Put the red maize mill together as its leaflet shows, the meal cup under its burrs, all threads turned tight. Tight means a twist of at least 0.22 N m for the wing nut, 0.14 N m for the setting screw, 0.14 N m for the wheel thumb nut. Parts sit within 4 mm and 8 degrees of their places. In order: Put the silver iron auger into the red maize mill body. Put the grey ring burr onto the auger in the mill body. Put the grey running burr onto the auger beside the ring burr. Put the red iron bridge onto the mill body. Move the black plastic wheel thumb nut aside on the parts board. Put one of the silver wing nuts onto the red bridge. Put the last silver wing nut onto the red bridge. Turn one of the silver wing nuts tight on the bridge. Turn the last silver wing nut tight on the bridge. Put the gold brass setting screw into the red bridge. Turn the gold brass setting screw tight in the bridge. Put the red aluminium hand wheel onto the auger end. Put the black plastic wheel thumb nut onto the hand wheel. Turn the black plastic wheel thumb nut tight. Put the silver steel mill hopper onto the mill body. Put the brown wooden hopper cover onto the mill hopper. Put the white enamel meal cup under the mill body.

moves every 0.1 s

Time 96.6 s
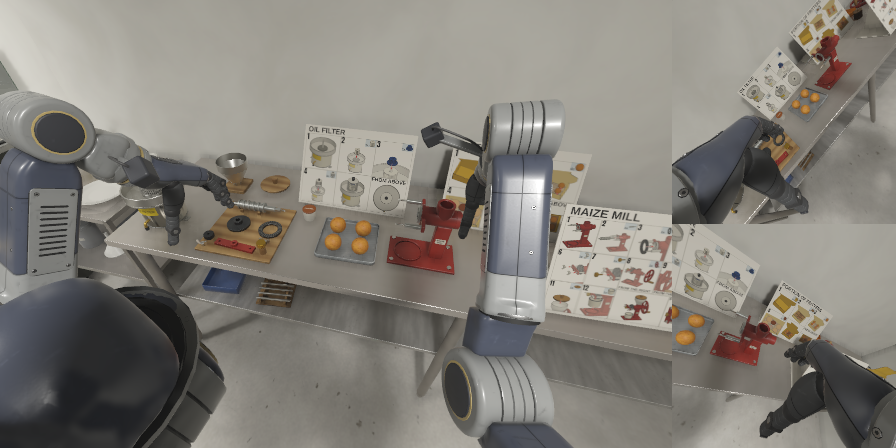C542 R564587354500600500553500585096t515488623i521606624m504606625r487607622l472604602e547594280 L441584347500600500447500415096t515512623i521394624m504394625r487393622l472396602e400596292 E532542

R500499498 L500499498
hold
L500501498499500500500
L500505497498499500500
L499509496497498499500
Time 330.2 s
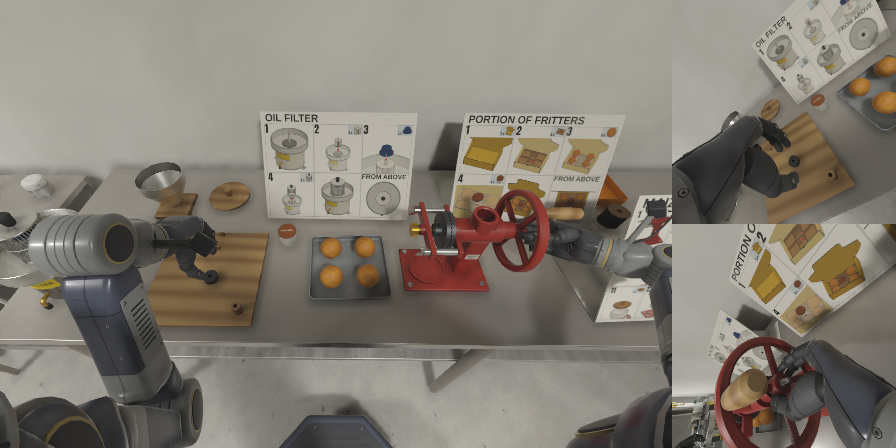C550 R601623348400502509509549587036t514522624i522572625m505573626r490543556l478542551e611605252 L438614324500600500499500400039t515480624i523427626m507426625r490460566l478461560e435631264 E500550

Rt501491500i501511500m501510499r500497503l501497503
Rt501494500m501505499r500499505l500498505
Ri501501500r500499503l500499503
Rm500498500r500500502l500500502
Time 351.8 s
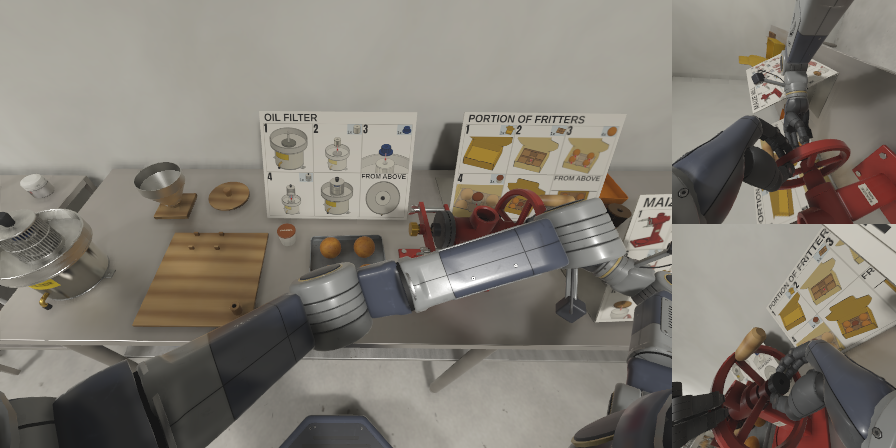C550 R608623347401501516516511598026t515525624i524567625m506565624r490540560l479540555e603613255 L598606333501574568400500502012t514466623i523440625m507439625r490457556l478458551e498589290 E500550

R498497498447500500500t503530489i497486496m500487495l500500498
R499497499446500500500t503524492i498489497m500489496e530462508
R499497500445500500500t501508498i500496499m500496499r500500501l500500501
R499497500452501500500t500499500i501501500m500501500
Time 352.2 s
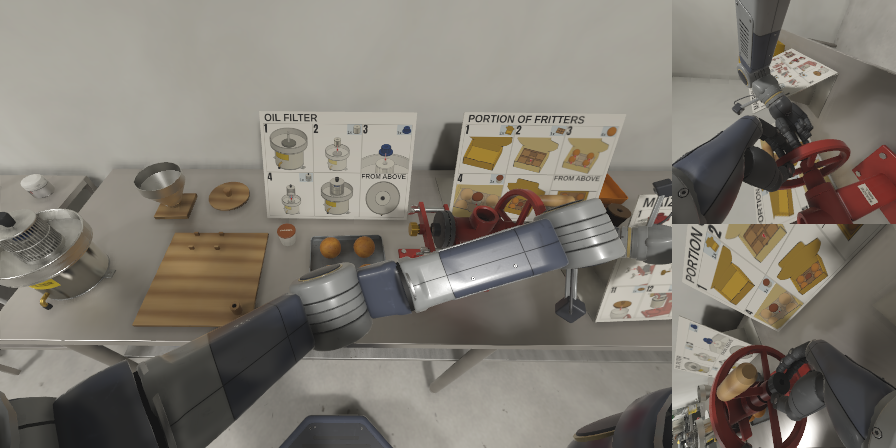C550 R608623347401511510515579559027t515525624i524567625m506565625r490540559l479540554e614599258 L598606333501573568400500502012t514466623i523440625m507439625r490457556l478458551e498589290 E500550

R499498499491501500500t501498500i500502500m500502500
R498499498533500500500t501497500i500504500m500503500e489527479
R498500497552499500500t501498500 Lt504471488i498517493
R499500498555500499500t500501500i499496500m501496500r500500506l500499505
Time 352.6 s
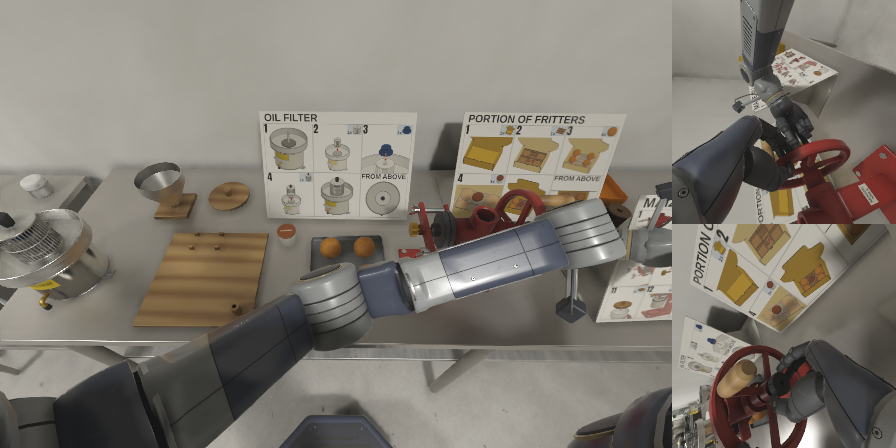C550 R607623347401509512515561578034t515521624i525571625m506569625r490540560l479540555e611605254 L598606332501573568400500502012t515466624i523440625m507439625r490457556l478458551e498589290 E500550

R499501499555501499500t500501500i499496500
R498501499547501500500i499496500m500496500
R498499499509500500500t500506499m500498499e499501503
R498497498468500500500t501519496i499492498m499494497r500500498l501501498
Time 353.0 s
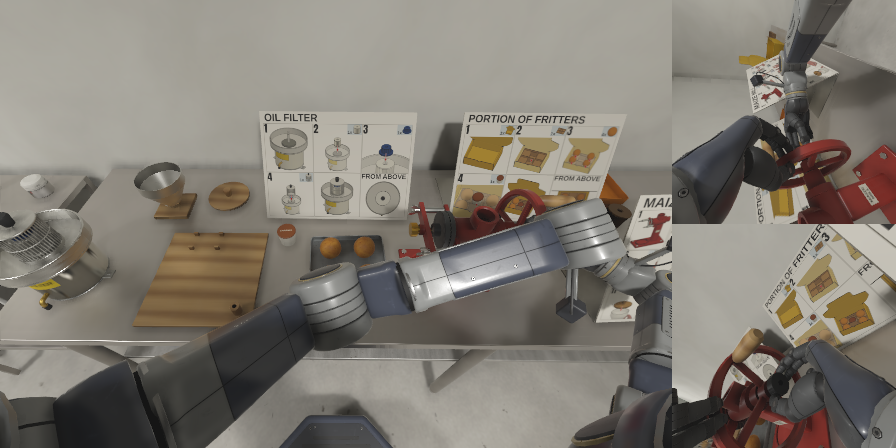C550 R608623347401502516516513598029t515521624i524567625m506565625r490540566l478539559e603613255 L598606332501574568400500502012t515467624i524440625m507439625r490457556l478458551e498589290 E500550

R499495497449500500500t503530491i498487496m499488495r500500497 Lt504472488
R499496498446500500500t504525493i499489497m499489496r500500498e530461508
R499497500445500500500t502507499i500496499m500496499r500500501l500499501e527452524
R499497500453501500500t501497500i500501500m501501500r500500502l500500502
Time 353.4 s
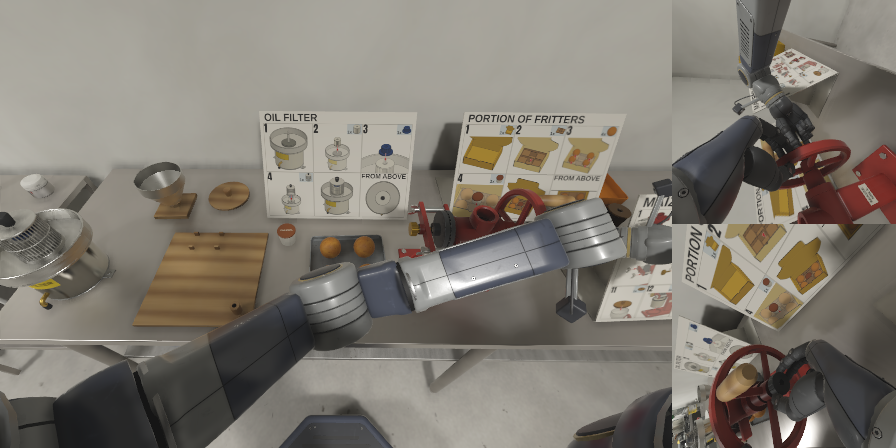C550 R607623347401511510515579559026t513524624i524567625m506565625r490540563l479539558e614599257 L598606333501573568400500502012t515467624i524440625m507439625r490457556l478458551e498589290 E500550

R499497499491501500500t501495500i500503500m501502500r500500502l500500502
R499499498532500500500m500502500e489526480
R499500497552499499500
R499500498555500499500t501505501i500496500r500500501
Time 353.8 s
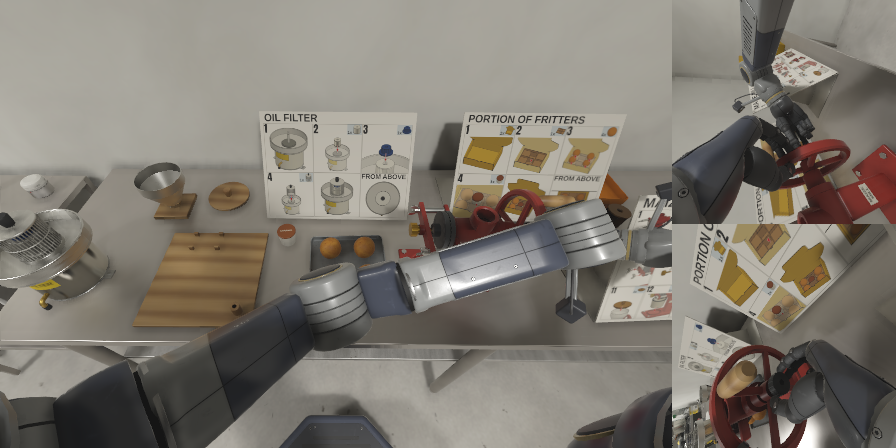C550 R608623347401510512515569571033t514520624i524569625m506568625r490540565l479539560e611605253 L598606332501574568400500502012t515467624i524440625m507439625r490457556l478458551e498589290 E500550

R498501499555500500500
R498501499547501500500t501506500i500498500e481517514
R498500499509501500500t500506498i499497499m500497499
R498498498468500500500t500520495i499491498m500491497r500500498l500500498
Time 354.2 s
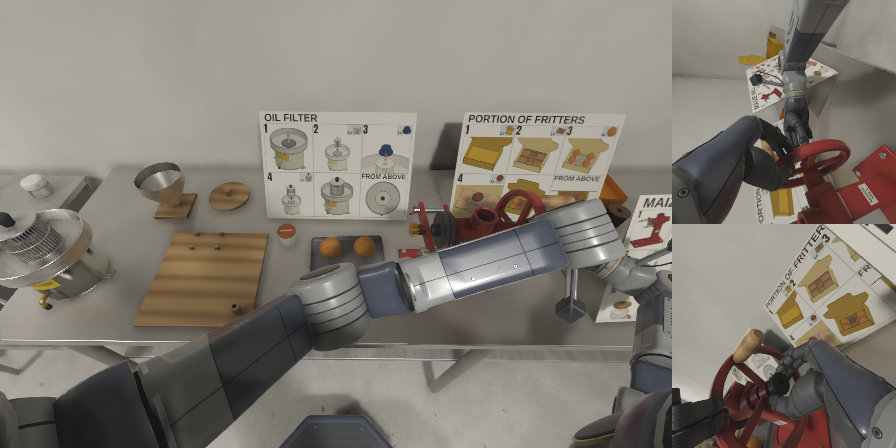C550 R608623347401500516516507598030t516523625i524567626m506568625r490540566l479539560e603613255 L598606332501573568400500502012t515467624i524440625m507439625r490457556l478458551e498589290 E500550

R498497498449500500500t502531489i498485495m500486494r500500497e527473493
R498497499445500500500t503526492i498488496m500489495r500500498
R499498499445500500500t502508498i499496499m500496499r500500501l500500501
R499498500452500500500t501497500i499501500m500501500r500500502l500500502
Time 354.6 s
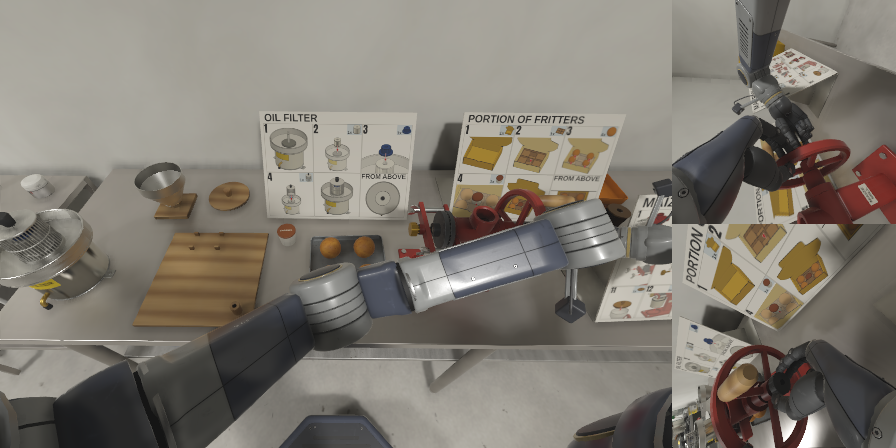C550 R607623347401511510515579560027t514525624i524567625m506566625r491540564l479539558e614599257 L598606333501573568400500502012t515467624i524440625m507439625r490457556l478458551e498589290 E500550

R499498499491500500500t501496500i500503500m500503500r500500502e504489508
R498499498533500499500t501497500i500504500m500504500
R499500496552500499500
R499500497555500500500t500505500i500496500m500496500e473539488
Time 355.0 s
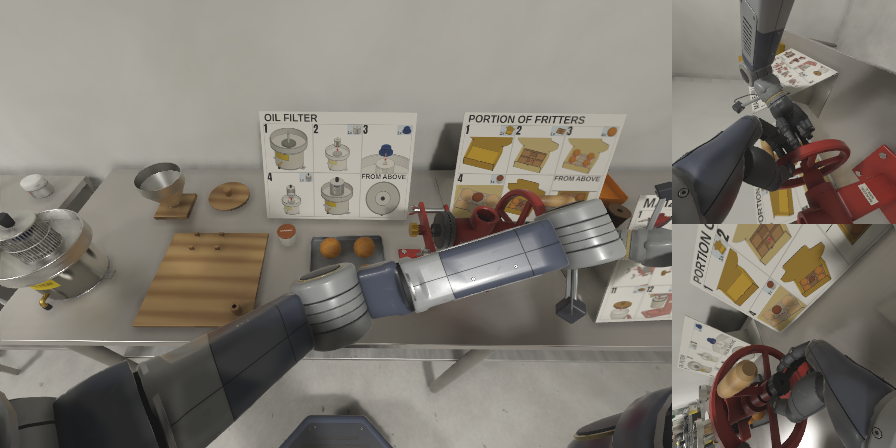C550 R607623347401509513516561578035t515521624i524570625m506570625r491540566l479539560e610605254 L598606332501573568400500502012t515467624i524440625m507439625r490457556l478458551e498589290 E500550

R499500499555500500500i499496500m500496500
R499501500547501499500i499496500m500496500
R498500499509501500500t500506499m500498499
R498498498468500500500t501520495i499492498m500494497r500500498l500500498e515487490
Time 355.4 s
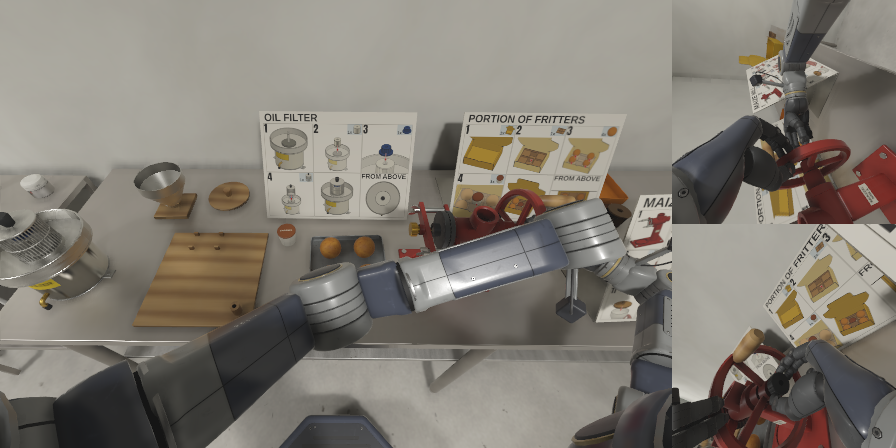C550 R608623347401502516516513598029t515523624i524567625m506566625r491540566l479539560e603613255 L598606332501574568400500502012t515467624i524440625m507439625r490457556l478458551e498589290 E500550

R498496498449500500500t503531490i498486496m499488495r500500497l501500497
R499496499446501500500t503525492i499488496m499489496r500500498l501500498
R499497500445500500500t502507499i500496499m500496499r500500501l500500501e527453525
R499497500452500500500t501497500i500501500m501501500r500500502
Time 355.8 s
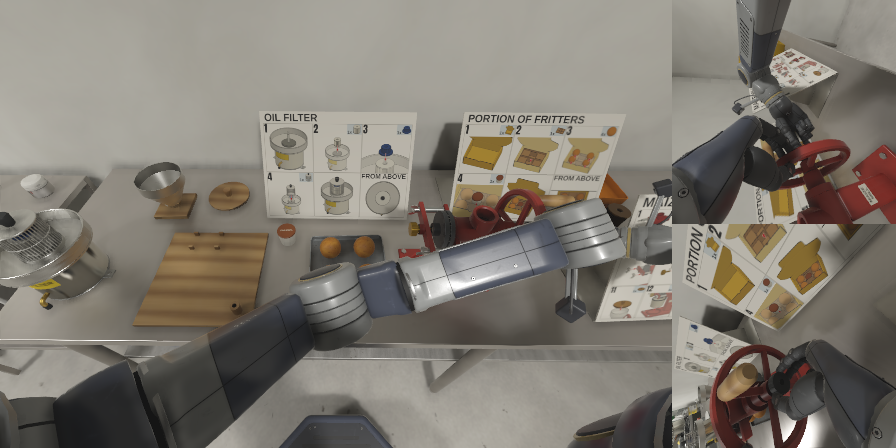C550 R607622347401511510515579559027t513525624i524567625m506566625r491540564l479539558e614598257 L598606333501573568400500502012t515467624i524440625m507439625r490457556l478458551e498589290 E500550

R499498500491500500500t501496500i499503500m501503500r500500502
R498499499533500500500t501496500i499503500m500503500l500500501e488527479
R499500496552500500500
R499500497555500499500t501505500i500496500m500497500
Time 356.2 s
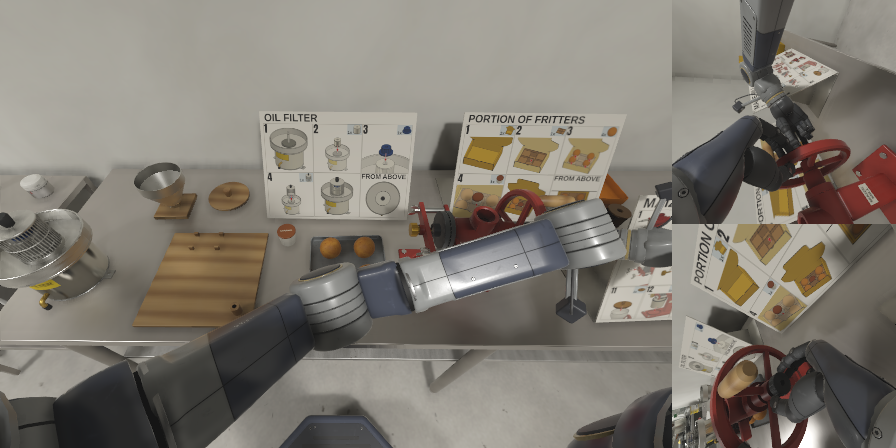C550 R607623347401508513515561578035t514520624i523570625m506570625r491540566l479539559e611605254 L598606332501573568400500502012t515467624i524440625m507439625r490457556l478458551e498589290 E500550

R498501499555501499500
R498501500551501500500t501505500i500495500m500496500
R498501499532501500500t500506499i500497499m500499499
Rt501519495i499492497m500494497r499501498l500500498
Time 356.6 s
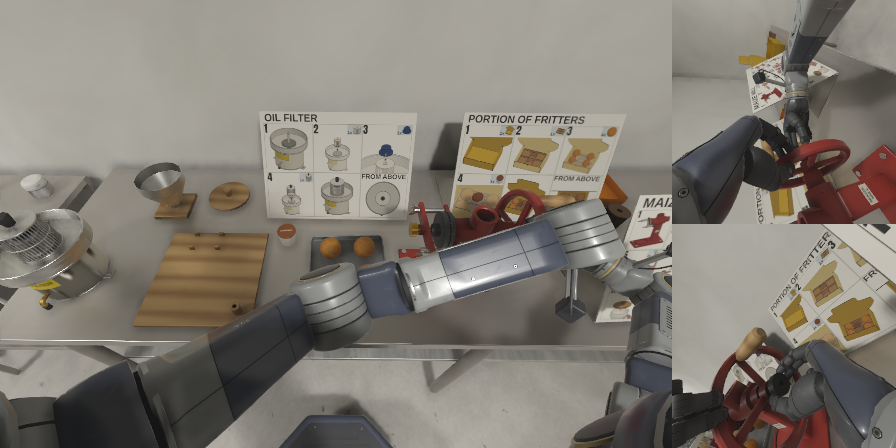C550 R608623347401500517517500599029t516522624i524567626m506566625r491540566l479539559e601614257 L598606333501573568400500502012t515467624i524440625m507439625r490457556l478458551e498589290 E500550

Rt501531489i498486495m499488495r500500497l501500497
Rt502533488i498484495m499487495r500500497
R499499499496500500500i498483495m499486495r500500497l501501497e505496498
R499498499477499500500r500500497e512492489
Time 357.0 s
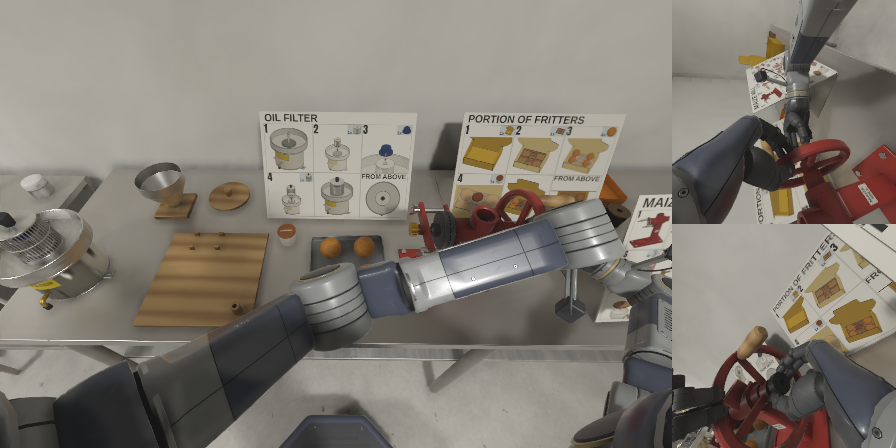C550 R607623347401499517517497599026t516526624i524567625m506565624r490540563l479539557e602614257 L598606333501573568400500502012t515467624i524440625m507439625r490457556l478458551e498589290 E500550

R499497499457499500500t501532488m500487495r500500497l500500498
R499497499447500500500t502532488r500500497l500500498
R498497499445501500500t502525492i498488496m500490496e529462507
R498497499445501500500t502509498i499496499m500496499r500500501l500501500 Lt505472488
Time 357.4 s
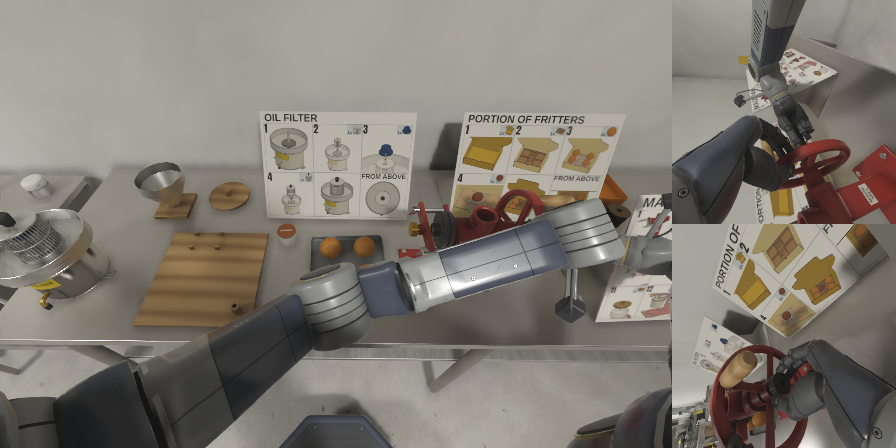C550 R607623347401508513515557581025t513525624i524566625m506565624r490540559l479540554e612603254 L598606333501573568400500502012t515467624i524440625m507439625r490457556l478458551e498589290 E500550

R499497499453500500500t502499500i500501500m499500500l500500501
R499498499492500500500t501498500i500502500m500502500
R498499498533500499500t501498500i500503500m500503500e489528479
R498500497552500499500t501498500i500504500m500503500
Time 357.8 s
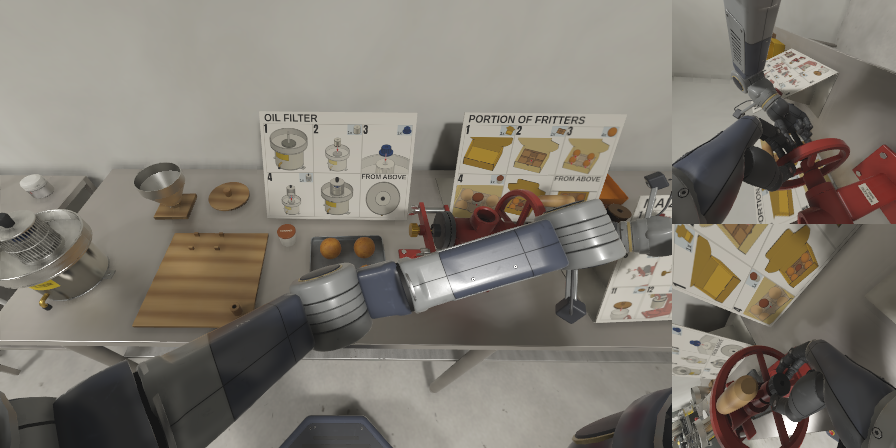C550 R607623347401511511515576563031t515522624i524569625m505568625r491540560l479540554e614600256 L598606332501574568400500502012t516467624i524440625m507440624r490457556l478458551e498589289 E500550

R499500498555500499500t500501500i499496500m501497500r500500506l500499505
R499501499555500500500t500501500i499495500e474530503
R499501499547501500500t500501500
R499499499509501500500t500507499m500499499r499500501
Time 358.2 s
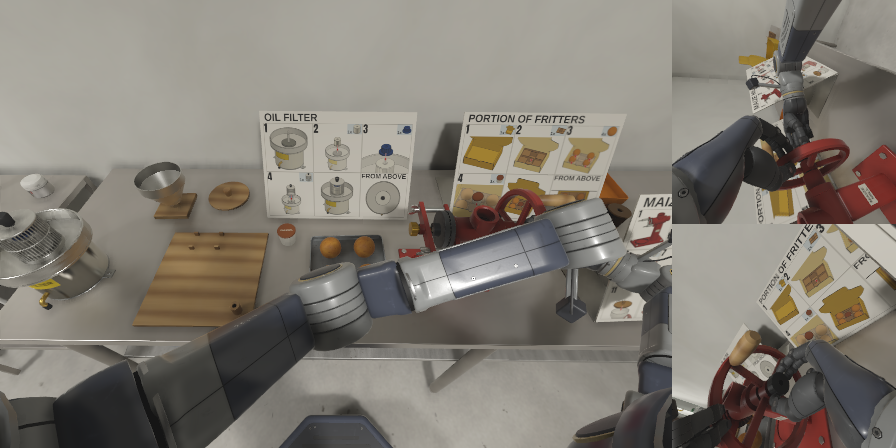C550 R608623347401501516516509598030t515521624i524567626m506566625r491540566l478539559e603613255 L598606332501573568400500502012t516467624i524440625m507440624r490457556l478458551e498589290 E500550

R498497498468500500500t501520495i499492497m500494497r500500498l501500498
R499496497450500500500t503532490i498487495m499489495r500500497e526472494
R499496498446500500500t504525492i499489496m499490496r500500498e531459507
R499497500445500500500t502507499i500496500m500497499r500500501l500500501e528452525
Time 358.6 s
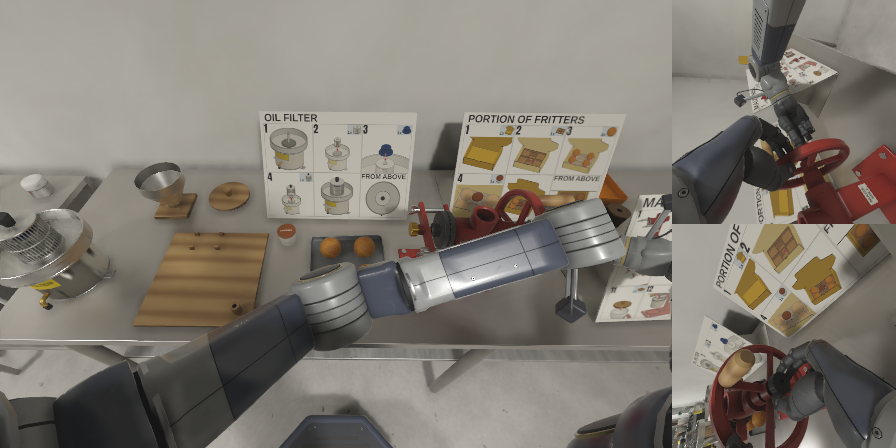C550 R607623347401509512515565575026t513526623i524567625m506566624r490540564l479539557e612603254 L598606333501573568400500502012t516467624i524440625m507440624r490457556l478458551e498589290 E500550

R500497500452501500500t501496500i500500501m501501500r500500502
R499498500491501499500t501495500i499502500m501502500
R498499499532500499500i499503500m500502500l500500501
R499500496551499500500i500502500e478541476
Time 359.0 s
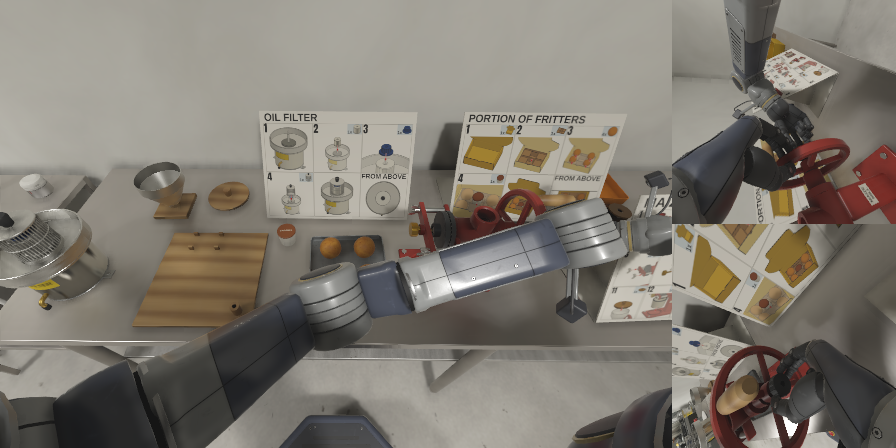C550 R607623347401511511516576563033t513520624i523569625m507568624r490540566l479539559e614600255 L598606332501574568400500502012t516467624i524440625m507440624r490457556l478458551e498589290 E500550

R499500497555500500500t502505501i500495500m500497501l500500501e473537488
R499500499555500500500
R498501499547501499500i500499500m500496501
R498500499509501499500t500506499i500496499m500498499
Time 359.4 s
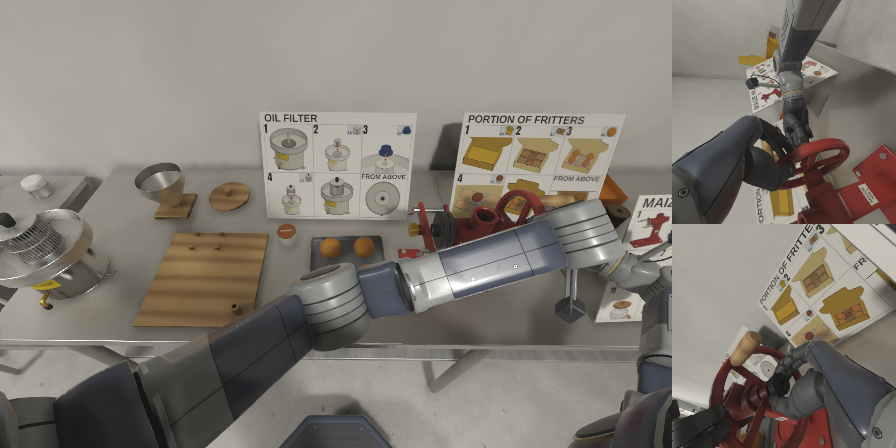C550 R608623347401501516516509598029t516522625i524567626m506566626r490540566l479539560e603613255 L598606332501573568400500502012t516467624i524440625m507440624r490457556l478458551e498589290 E500550

R498498498468500500500t500520495i499490497m500493497r500501498l500500498e516487491
R498496498449500500500t502532489i498484495m499487494r500500497l501500497
R498497498445500500500t503526492i498487496m499489495r500500498l501500498
R499497499445500500500t502507499i499496499m500496499r500500501l500500501e528453525
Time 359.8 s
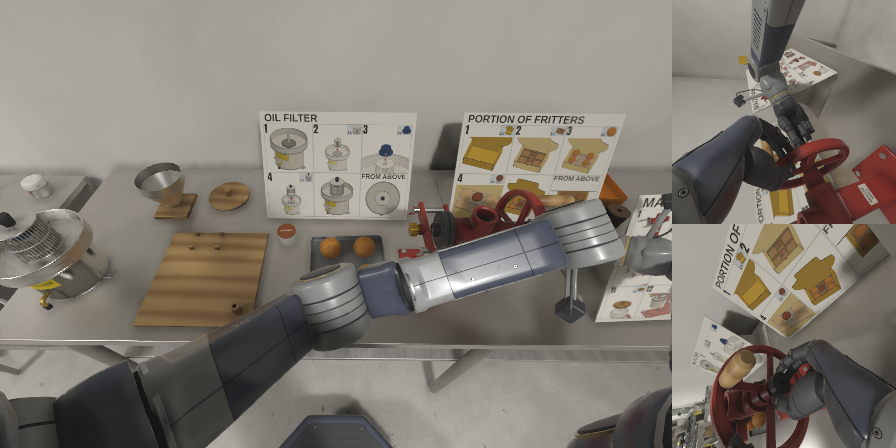C550 R607623347401509512515565574026t513525624i524566625m506566625r490540563l479539557e611604254 L598606333501573568400500502012t516467624i524440625m507440624r490457556l478458551e498589290 E500550

R499497500453500500500t501497500i500501500m501501500r500500502
R499498499491500500500t501496500i500503500m501503500r500500502
R498499498533500500500t501495500i500504500m500503500l500500501
R499500497552500500500i500504500m500503500e477542473
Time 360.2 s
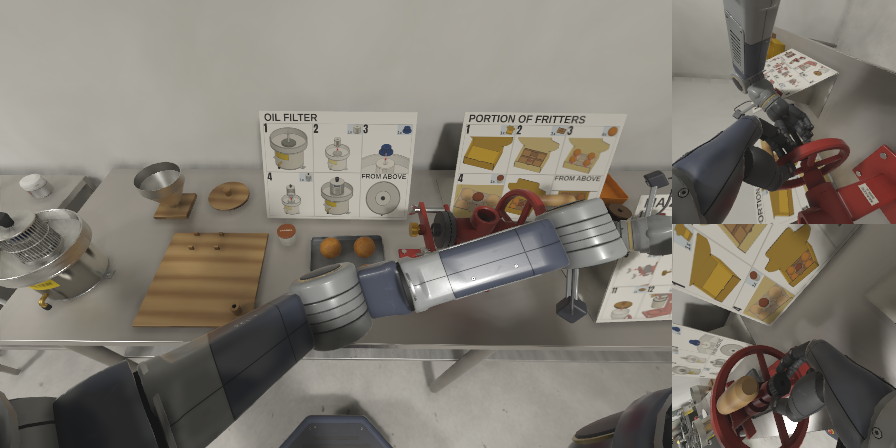C550 R607623347401511510515576563033t514521624i524569626m507569625r490540565l478539559e614600256 L598606332501574568400500502012t516467624i524440625m507440624r490457556l478458551e498589289 E500550

R499500497555501499500t501506500i499494500m500495500
R499501499555501499500t501507500i499494500
R498501500547501500500i500494500
R498499499509500500500t500507499i500496499m500497499e498501503
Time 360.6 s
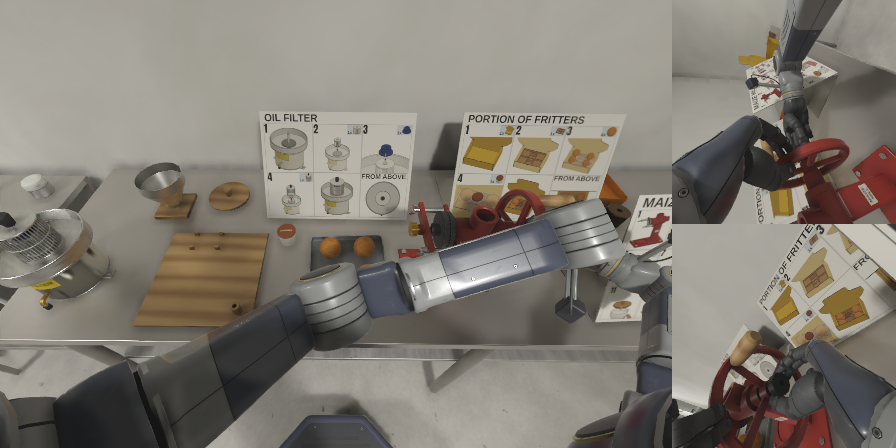C550 R607623347401502516516516597029t515522625i524567626m507566626r490540566l478539559e602613256 L598606333501573568400500502012t516467624i524440625m507440624r490457556l478458551e498589290 E500550

R498498498468500500500t501521494i499491497m499492496r500501498l501500498
R498497497449500500500t503532489i498486495m499487494r500500497
R498497498445500500500t503521494i498491497m499491496r500500498e530461508
R499497499445500500500t501505499i499497499m500497499r500500501l500500501 Lt503472488i496517493
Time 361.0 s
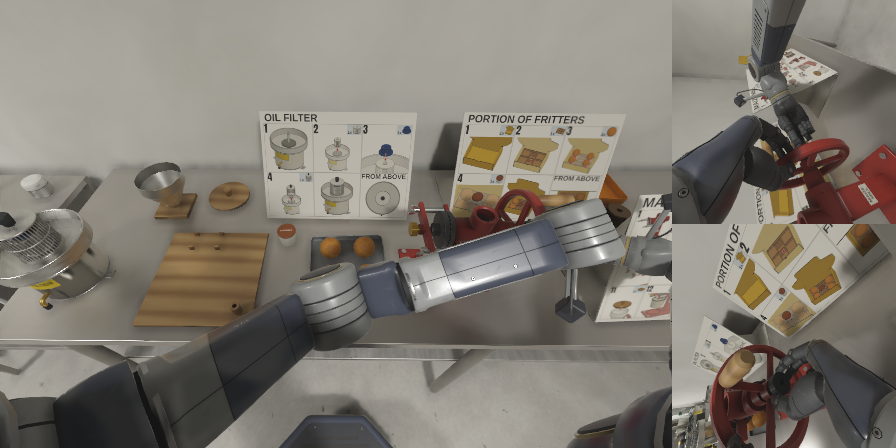C550 R607623347401508513515557581026t514525624i525566625m506565625r491540563l479539558e612603254 L598606333501573568400500502012t516467624i524440625m507440624r490457556l478458551e498589290 E500550

R499497500453500500500t500497500i500501500m501501500r500500502
R499498499491500500500t500496500i500502500m501502500
R499499498533500499500t501496500i500503500m500503500e489527478
R499500497552500499500t501496500i500504500m500503500 Lt504471488i498518493
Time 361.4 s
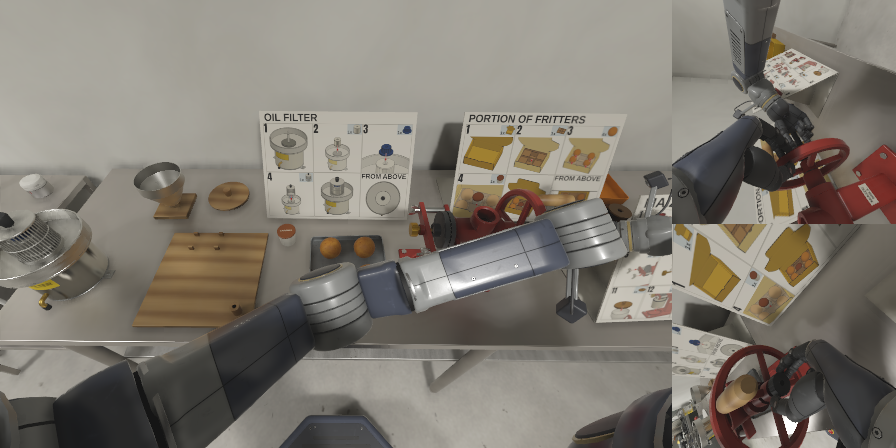C550 R607623347401511510515576563033t514521624i524569625m507568625r491540565l479539559e614599255 L598606332501574568400500502012t515467624i522440625m507440624r490457556l478458551e498589289 E500550

R499500498555500500500t501506500i499495500m500496500r499500501l500500501
R498501499555501500500t501506500i499494500e473531503
R498501499551501500500r500500501
R498500499532501499500t500507499i499497499m500497499
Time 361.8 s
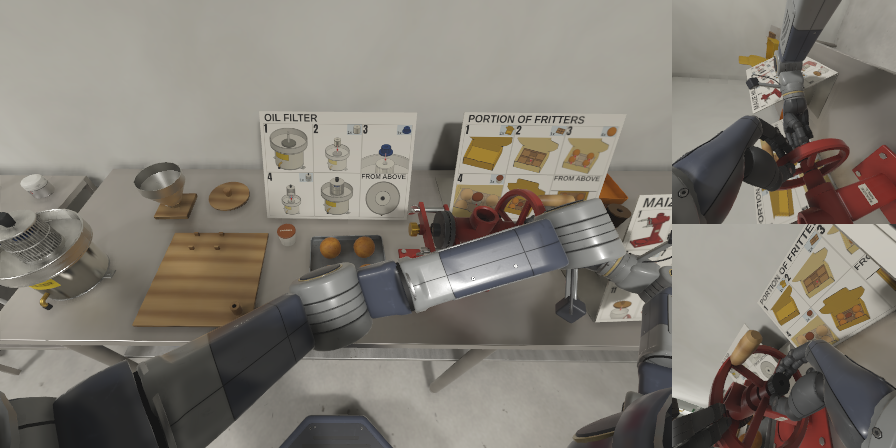C550 R607623347401502516516515598029t515522624i524567626m507566626r490540566l479539560e603613256 L598606332501574568400500502012t515467624i523440625m507440624r490457556l478458551e498589290 E500550

R498499499512501499500t501520495i499490497m499492496r500500497l500500498
Rt502532490i498485495m499487494l501500497 Lt503472488i498517493m499514493
R499499498t503534488i498483494m499486494r500500497
Rt503534488i498482494m499485494r500500497l501501497
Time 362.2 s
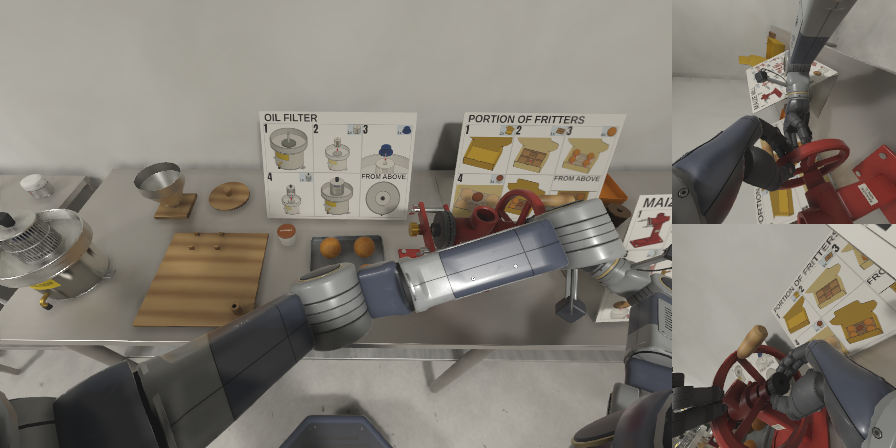C550 R607623347401500517517496599026t515525624i524566626m506565625r490540563l479539557e602614257 L598606333501574568400500502012t515467624i523440625m508440624r490457556l478458551e498589290 E500550

R499498499496500500500i498481494r500500497
R499497498477500501500r500500497l500500498 Lt503473489m498513494
R499496498457500501500t503533488i497482494r500500497l500500498e519485484
R499496498447500500500t505529490i496485495m501488495l500500498e528471492
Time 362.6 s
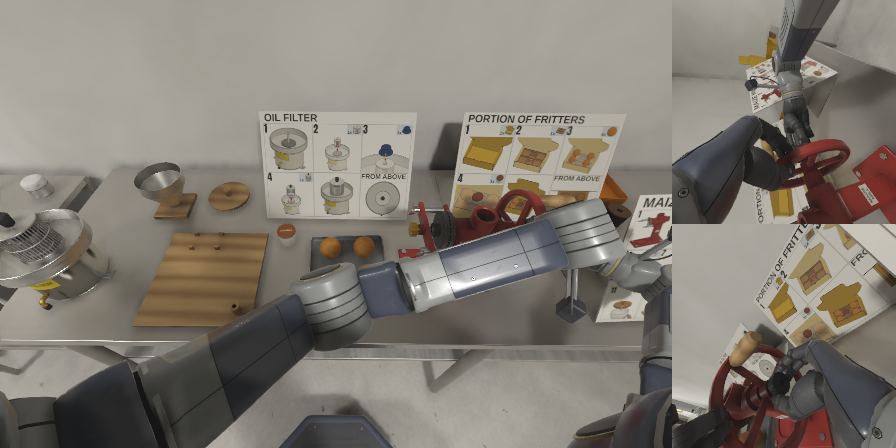C550 R607623347401504515516529594024t512525624i525565626m505564625r490540560l479540554e605611253 L598606332501574568400500502012t515467624i523440625m507439625r490457556l478458551e498589290 E500550

R499496499445500500500t504521495i497490497m501492497e529461508 Lt503474489i497516493
R499497500445500500500t502507499i499496499m500497499r500500501l500500501e526453525
R499496500453501500500t501499500i501501500m499500500
R498497499491501500500t501499500i501502500m499501500 Lt504472488m499514493
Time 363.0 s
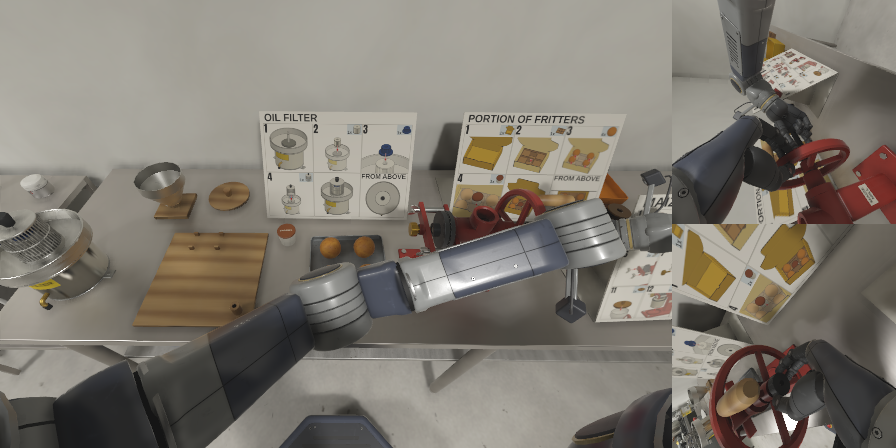C550 R607623347401513509516588545027t511523624i525566626m505565626r490540559l478540554e616594260 L598606332501573568400500502012t515467624i522440625m507440625r490457556l478458551e498589290 E500550

R498499498533500500500t501498500i500503500m500502500 Lt504471488i498517493
R499500497552499500500t501496500i500504500m500503500e478542476
R499500498555500499500t503502500i498496500m502499500r500500506l501499505
R499501499555501499500t504515497i498491498m501493497r500500505l501499504
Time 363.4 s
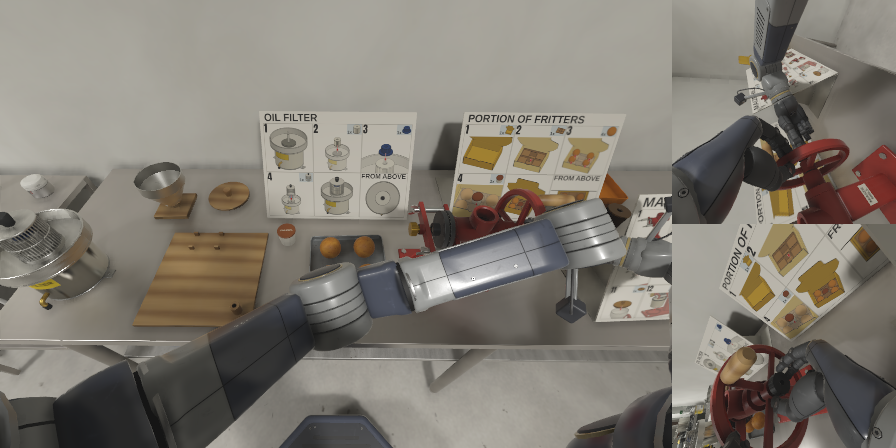C550 R607622347401506514516543589033t513521624i525569626m505568626r490540561l479539555e608608253 L598606333501573568400500502012t515467624i522440625m507440625r490457556l478458551e497589290 E500550

R498502499547501500500t504528493i497485496m501486495r500501501l500500501
R498500499509500500500t504536487i497482494m500484493r500500497l500500497e498500503
R498498498468500500500t503535487r500500497
R498496498449500500500m499486494r500500497l501501498
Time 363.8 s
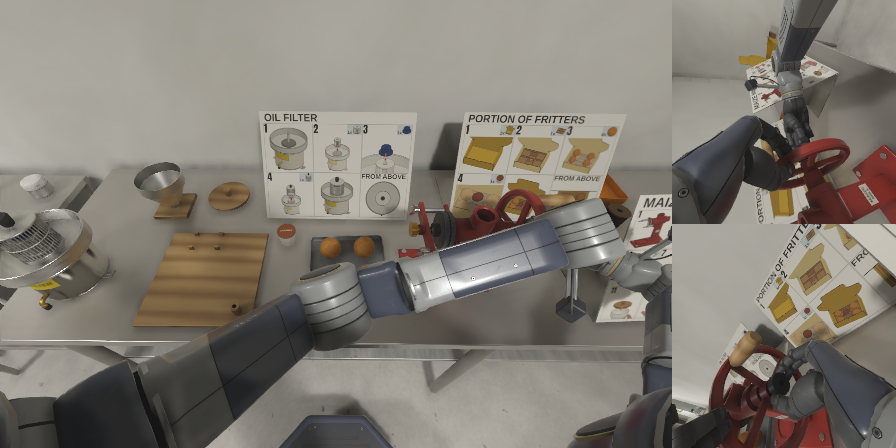C550 R607623347401504515516529594026t514525624i524566626m507565625r491540562l479539555e606611252 L598606332501574568400500502012t515467624i522440625m507440625r490457556l478458551e498589290 E500550

R498497499445500500500t503526492i498487496m499489496l501501499
R498497499445500500500t502509499i499495499m500496499r500500501l500500501e528452525
R499497500452500500500t501499500i500501500m501500500
R499498499491500499500t501498500i500502500m500501500
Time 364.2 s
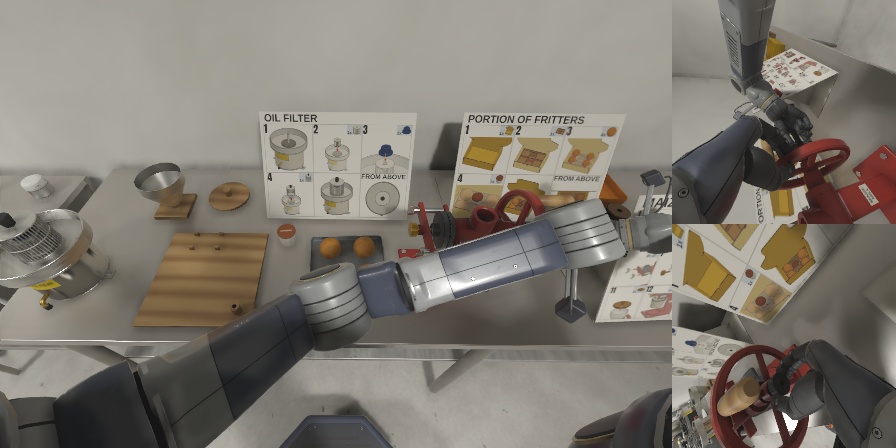C550 R607623347401512509515584552027t512524624i524567626m507566626r491540561l479540555e616593261 L598606333501573568400500502012t515467624i522440625m507440625r490457556l478458551e497589290 E500550

R498499498533500499500t502497500i500503500m500502500
R499499496552500500500t502497500i500504500m500503499e478544473
R499500497555501500500t501502500i500495500m499499500r499500504l500500504e474539486
R499501499555501500500t502515497i499492498m499492498r499500503l500500503
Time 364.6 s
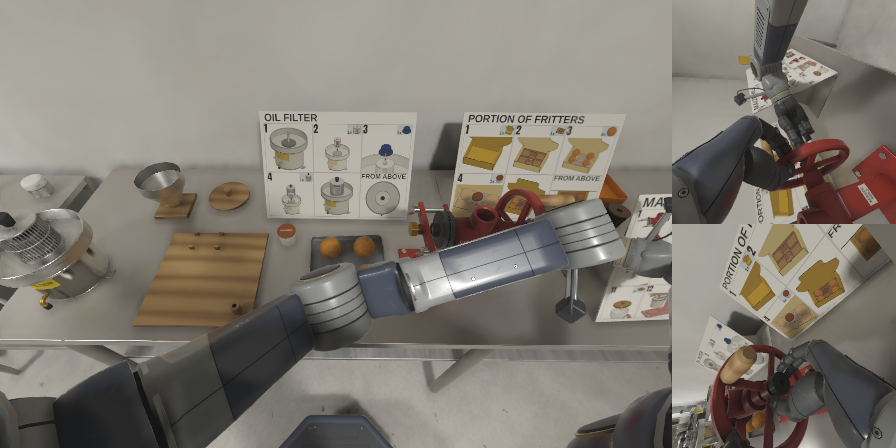C550 R607622347401508513515552584034t514521624i524570626m507569625r491540562l479539556e608608252 L598606333501573568400500502012t515467624i522440625m507440625r490457556l478458551e498589290 E500550

R498501500547501499500t503527493i498486496m499486496r500501500l500501500
R498500499509501499500t504534487i498483494m499484493r500500497l501501497
R498498498468500500500r500500497e516486491
R499497498449500500500t503534488r500500497l501501498
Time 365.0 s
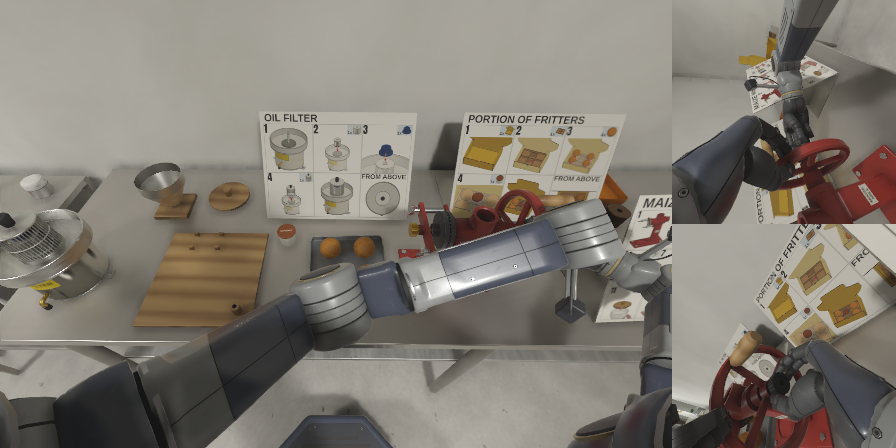C550 R607623347401503516516520597025t515525624i524566625m506565625r490540562l479540556e606611252 L598606332501574568400500502012t515467624i522440625m507440625r490457556l478458551e498589290 E500550

R499497499445500500500t502525492i498488496m500489495
R499497500445500500500t501508498i499496499m500496499r500500501l500500501e528453525
R499497500453501500500t501499500i500501500m500501500 Lt503472488i499516494
R499498499491501499500t501498500i500502500m500502500
